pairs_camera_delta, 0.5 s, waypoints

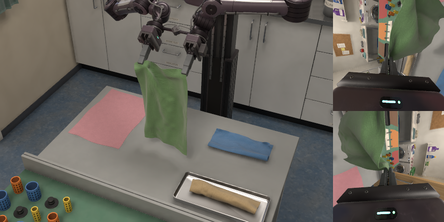R -90 -180 1576, -34 91 -24, -25 -33 -91, 2. L 66 -138 1518, -34 91 -24, 25 33 91, 2. Base. Camera 2069, -1 -78 -62

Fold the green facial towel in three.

R: position x=+0 y=+0 z=+0 rotation rx=-0.3 ry=+0.0 rz=+0.1 grip=-2 | L: position x=+1 y=+0 z=+0 rotation rx=+0.3 ry=+0.0 rz=+0.2 grip=-2 | base forward=+0 left=+0 turn_left=+0.0
